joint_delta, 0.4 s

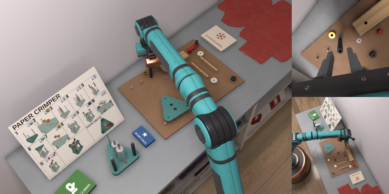R joints -4 24 72 0 84 -167, 895 64 126, 0 0 -100, -14 -99 0, 32. Camera -152 376 1403, 55 -14 -82, -34 -94 -7

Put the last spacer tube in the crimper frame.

R500503530500467500500
